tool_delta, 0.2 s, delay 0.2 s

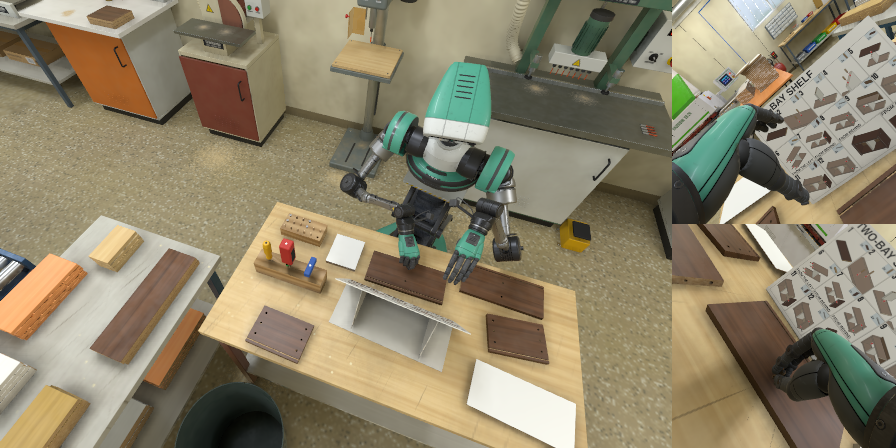R 328 1170 689, 3 99 -16, 18 -16 -97, 0, tips 15 40 124, 24 52 125, 6 53 125, -10 41 62, -21 40 56. L 402 948 548, -19 94 -29, 50 34 79, 96, tips 15 12 123, 21 -106 124, 4 -106 125, -13 -107 122, -28 -104 102. Base. Camera 1209, 2 80 60, 100 -3 0

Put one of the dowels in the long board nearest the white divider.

R500500501500500500516t500492500i501510500m500509501r500500502l500499503 L500500500 B500500500
